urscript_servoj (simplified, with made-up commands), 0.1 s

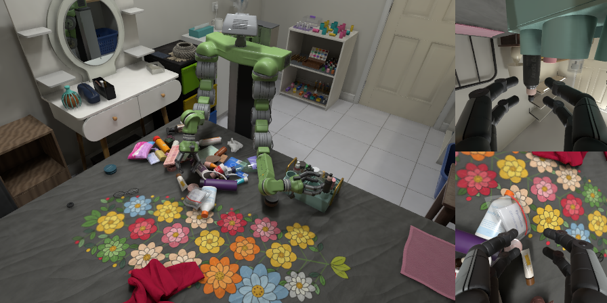R joints -30 9 64 47 145 110 -152, 605 108 174, 43 25 -87, 79 -57 23, 40, tips 18 -28 147, 18 28 146, -18 28 147, -18 -28 147. L joints 38 3 54 32 -48 -121 42, 279 665 177, -71 71 0, -71 -71 1, 42, tips 18 29 146, 18 -29 147, -18 -29 146, -18 29 147. Torso joints 363. Base. Camera 1385 903 1163, -64 -45 -62, -60 80 3
right: servoj([-0.5272, 0.1591, 1.1230, 0.8190, 2.5228, 1.9170, -2.6590])
right: rq_move(173)
right: set_thumb([0.018, -0.028, 0.147])
right: set_index([0.018, 0.028, 0.146])
right: set_middle([-0.018, 0.028, 0.147])
right: set_ring([-0.018, -0.028, 0.147])
left: servoj([0.6568, 0.0501, 0.9460, 0.5646, -0.8450, -2.1040, 0.7260])
left: rq_move(170)
left: set_thumb([0.018, 0.029, 0.146])
left: set_index([0.018, -0.029, 0.147])
left: set_middle([-0.018, -0.029, 0.146])
left: set_ring([-0.018, 0.029, 0.147])
set_torso([0.363])
set_base([0.000, 0.000, 0.0000])

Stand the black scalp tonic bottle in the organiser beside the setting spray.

right: set_thumb([0.018, -0.029, 0.146])
left: servoj([0.6289, 0.0525, 0.9625, 0.5808, -0.8221, -2.1527, 0.7185])
left: set_index([0.018, -0.028, 0.146])
set_base([0.000, 0.000, -0.0002])
